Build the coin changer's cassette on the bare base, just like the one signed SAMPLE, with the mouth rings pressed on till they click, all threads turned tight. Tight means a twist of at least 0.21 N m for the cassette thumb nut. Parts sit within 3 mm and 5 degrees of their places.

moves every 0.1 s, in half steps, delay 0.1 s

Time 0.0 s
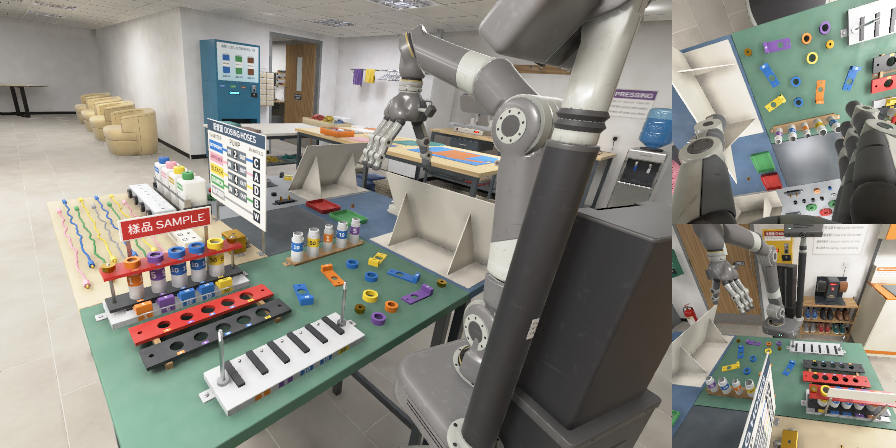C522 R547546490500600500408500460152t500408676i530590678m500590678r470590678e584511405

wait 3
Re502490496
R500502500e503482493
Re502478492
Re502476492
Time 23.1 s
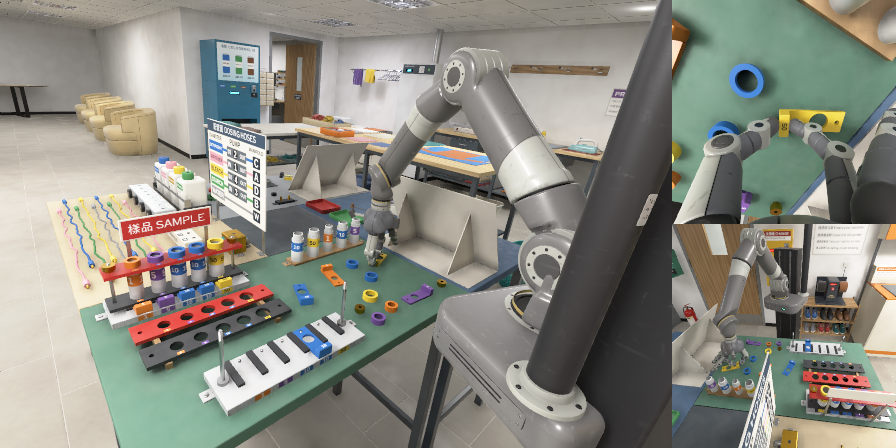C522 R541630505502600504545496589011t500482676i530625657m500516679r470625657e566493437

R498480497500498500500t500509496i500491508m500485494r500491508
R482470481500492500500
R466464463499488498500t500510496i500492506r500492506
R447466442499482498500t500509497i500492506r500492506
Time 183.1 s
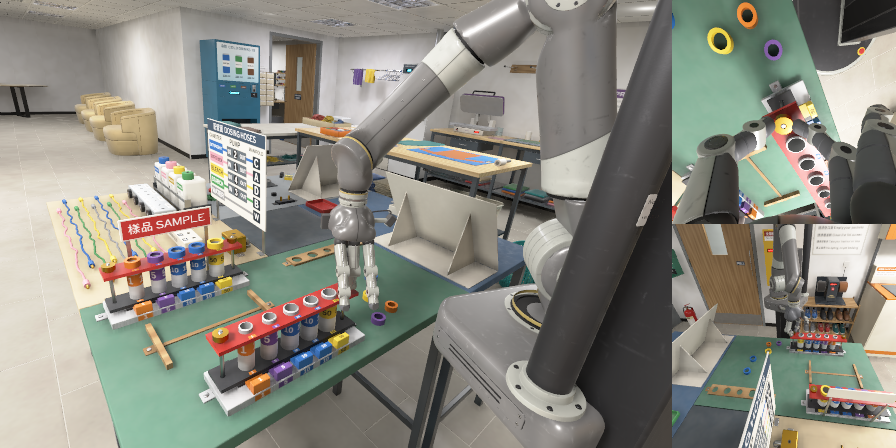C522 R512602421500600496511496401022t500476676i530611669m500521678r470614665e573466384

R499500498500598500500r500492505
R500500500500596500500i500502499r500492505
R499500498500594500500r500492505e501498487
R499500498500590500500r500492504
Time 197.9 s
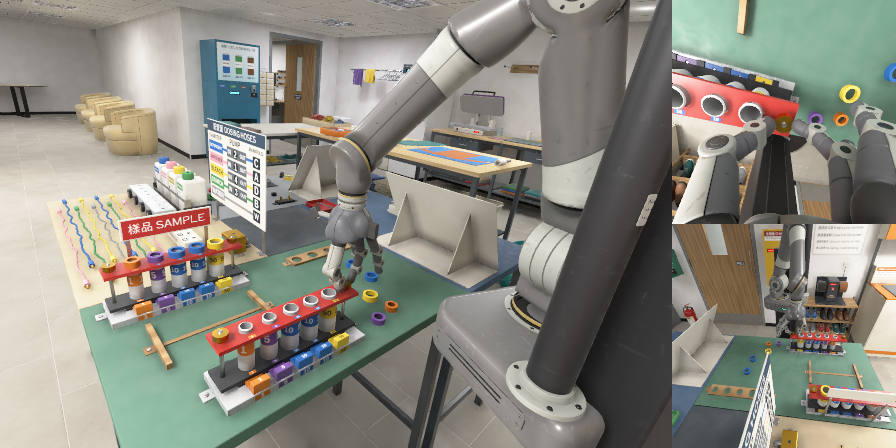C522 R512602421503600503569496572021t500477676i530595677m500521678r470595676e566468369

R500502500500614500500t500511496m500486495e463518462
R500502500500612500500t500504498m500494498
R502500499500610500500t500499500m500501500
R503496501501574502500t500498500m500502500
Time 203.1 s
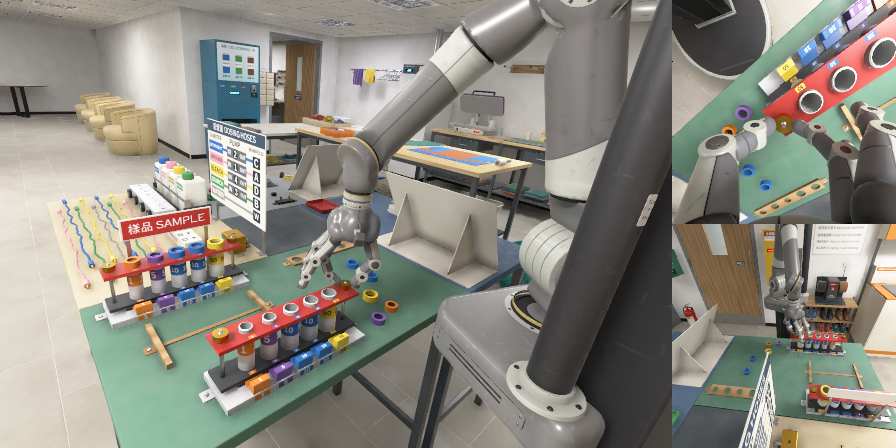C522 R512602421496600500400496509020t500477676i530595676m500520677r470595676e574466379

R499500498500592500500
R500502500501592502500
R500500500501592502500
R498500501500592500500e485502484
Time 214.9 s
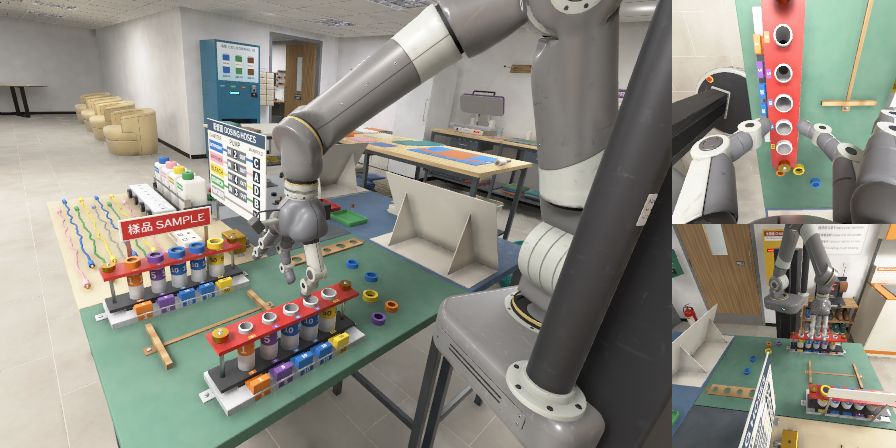C522 R482592395500600500432500574034t500470676i530622659m500528678r470622660e560470367

R419504431498452501500e447526475
R420508433498452501500
R424512435501454502500
R434514448499462503500
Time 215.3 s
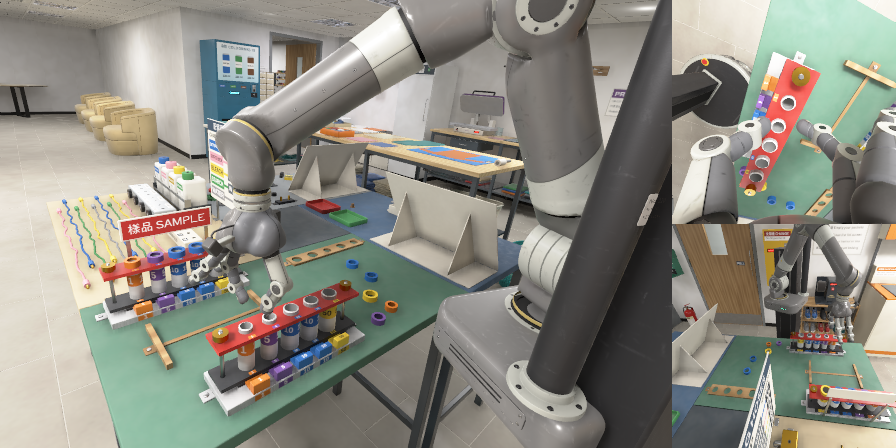C522 R466593382501600500412501548034t500470676i530622659m500528678r470622660e551475363

R448516458498470501500
R465520473498480501500
R481522486499488503500
R494516494
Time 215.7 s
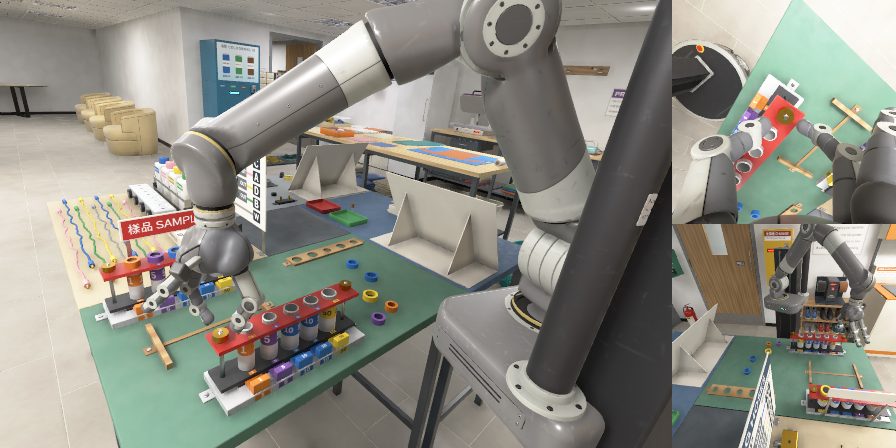C522 R456598373501600500404501528034t500470676i530622659m500528678r470622660e542481361

R500508500
R501504502
hold
hold
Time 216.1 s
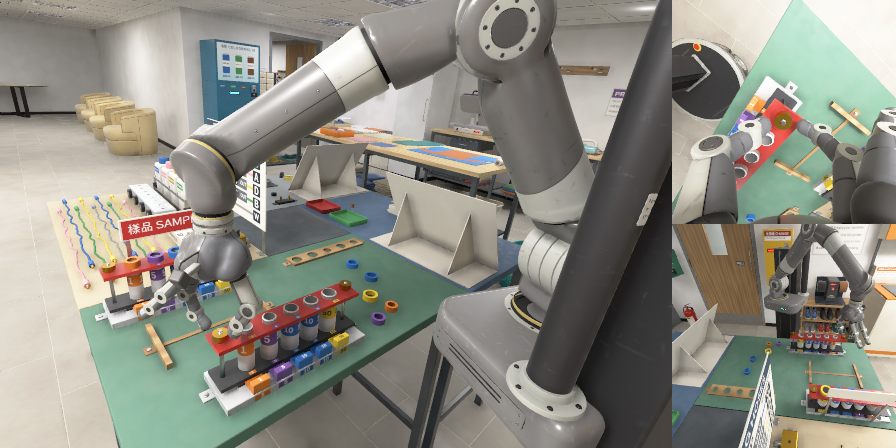C522 R455600373500600500404500527034t500470676i530622659m500528678r470622660e541482361

hold
R500500500
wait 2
R500508500
R500514500500498500500
R500514500
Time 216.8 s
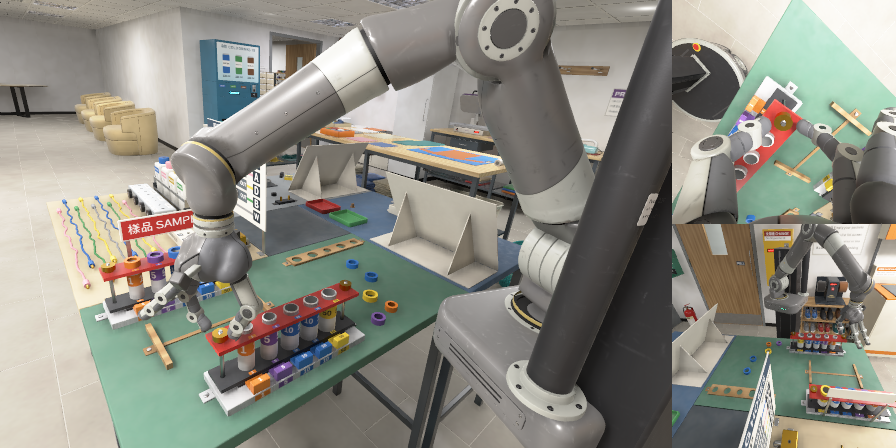C522 R455601373500600500404500527034t500470676i530622659m500528678r470622660e540482361

R500510500
hold
hold
Rt500503500m500497500r500503497
Rt500511500m500489500
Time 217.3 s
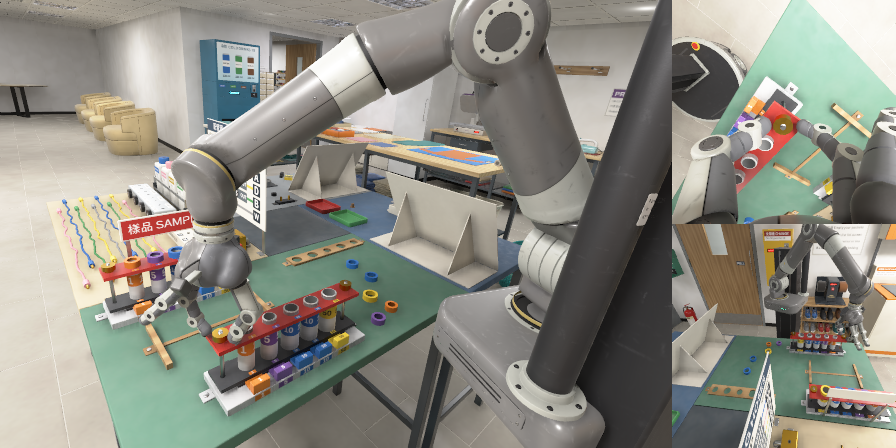C522 R455603373500600500404500526034t500470676i530622659m500528678r470622660e539483361

Rm500489500
Rt500504500m500497500
Rt500505497i500501499m500492496r500502498
Rt500514493i500498502m500477489r500499501
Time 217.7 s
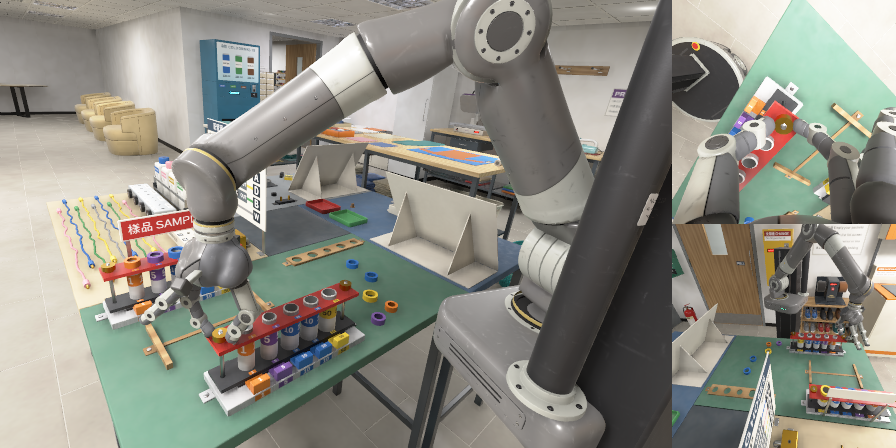C522 R455603373500600500404500526023t500475676i530622659m500522678r470621660e539483361

Rt500523489i500494505m500465482r500495504
Ri500492506r500493505
Rt500524490i500492506m500465483r500492506
Ri500494504r500492506
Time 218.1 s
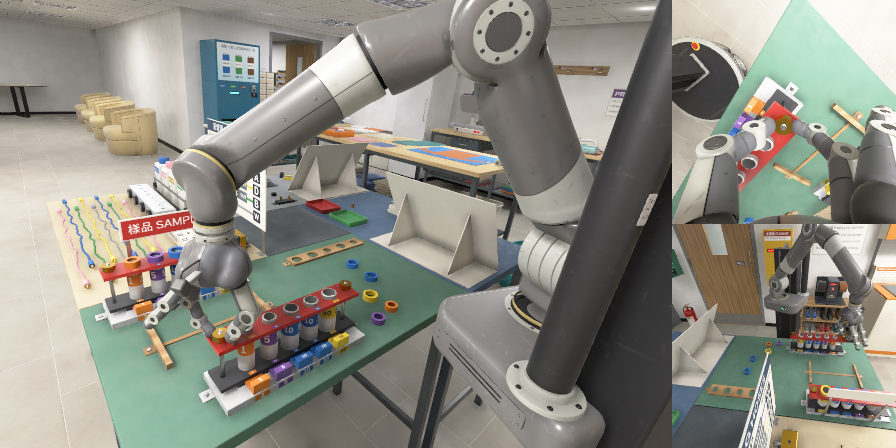C522 R455603373500600500404500526020t500476675i530613667m500520677r470614666e539483361

Ri500498501r500492505
Rr500495503
hold
R500498500500504500500i500504497r500496502
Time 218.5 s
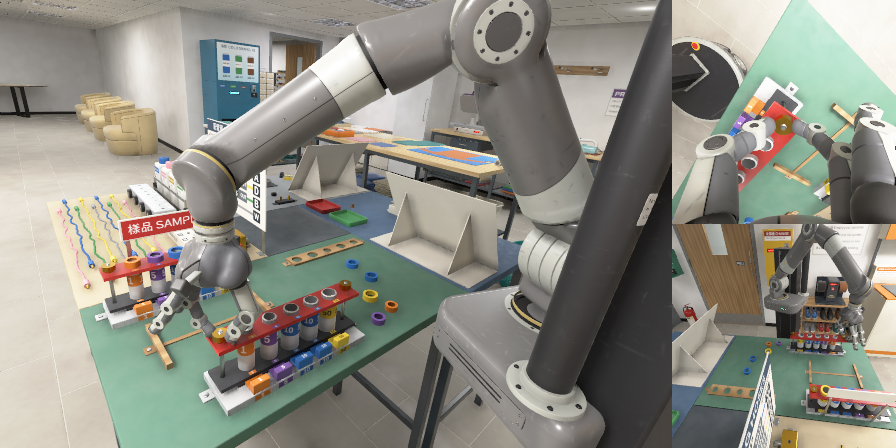C522 R455603373500600500404500526020t500476675i530604673m500520677r470606671e539483361

R500498500500526500500
R500498500500548500500i500505497r500495503
R501498502500556500500r500495502
R500498500500554500500e499506477
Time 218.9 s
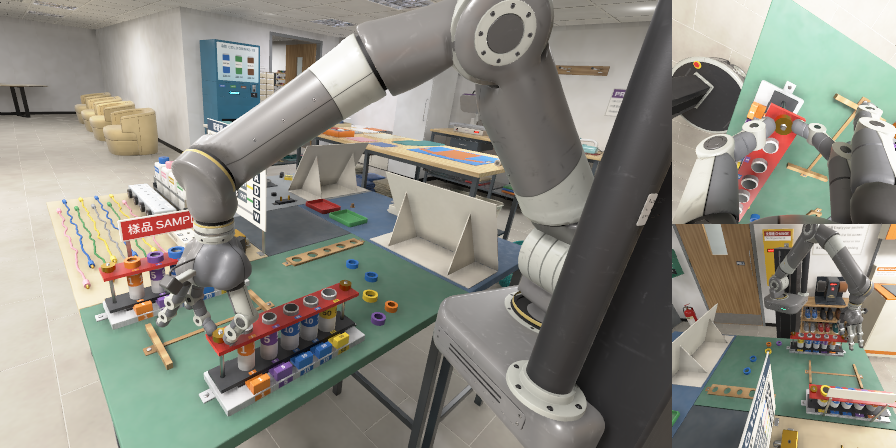C522 R455603373500600500413500549020t500476675i530604673m500520677r470602673e539483359

R500498500500534500500
Rr500496502
hold
hold
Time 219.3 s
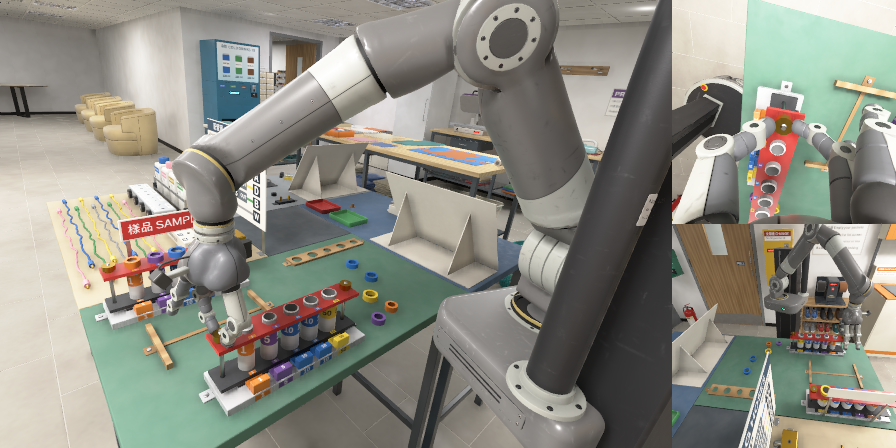C522 R455603373500600500424500566020t500476675i530608670m500520677r470597675e539484356

hold
R501498502500522500500
R501498502500542500500
R500498500500548500500
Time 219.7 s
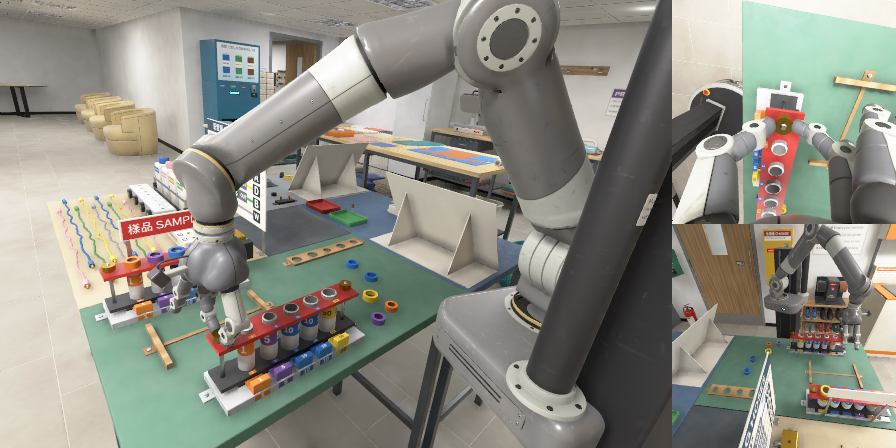C522 R455603373500600500432500573021t500476675i530608670m500520677r470595676e539484356

R500498500500544500500
R500498500500526500500
R500498500500510500500
hold
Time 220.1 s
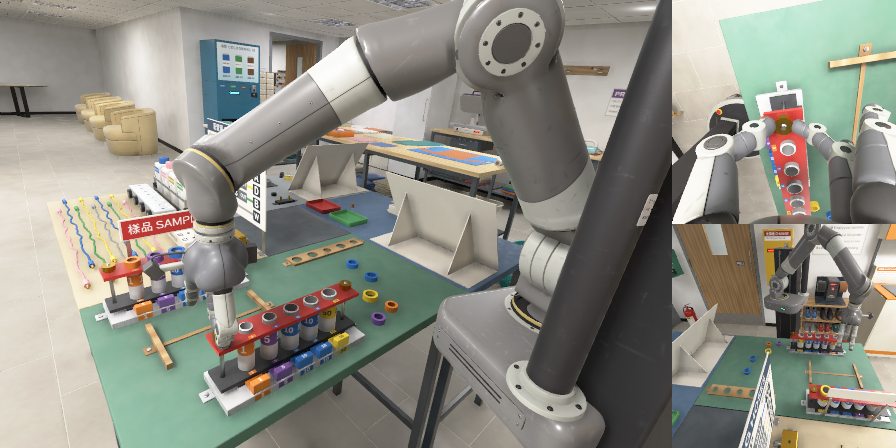C522 R455603373500600500452500588021t500476675i530608670m500520677r470595676e539485353

hold
Rt500512496m500481493
Rt500499500m500499500
Rt500499500m500501500
Rt500498500m500502500
Rt500497500m500503500
hold
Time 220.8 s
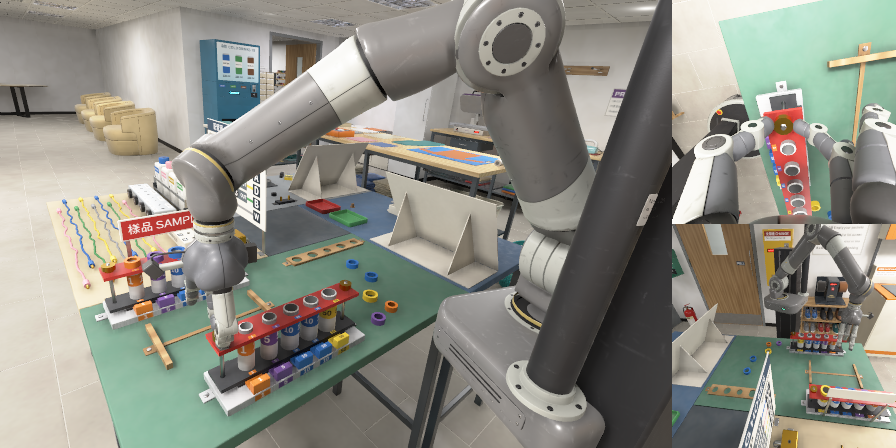C522 R455603373500600500452500588026t500474675i530608670m500523678r470595676e539485353

hold
Ri500507495m500502500r500512493
Ri500511491m500502500r500518490
Rt500499500i500510492m500502500r500520488
Ri500509493r500518488
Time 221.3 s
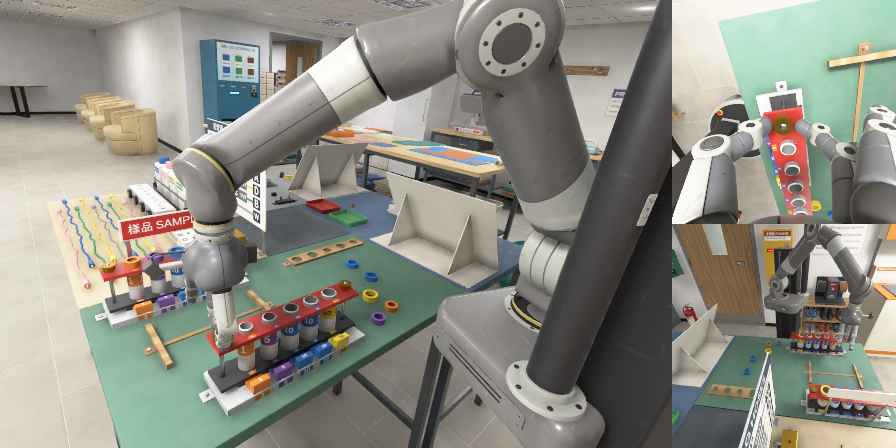C522 R455603373500600500453500588031t500471675i530614666m500526678r470608669e539485353

R501498502i500509493m500501500r500512491
Ri500509493r500508494
hold
Ri500503497r500502498
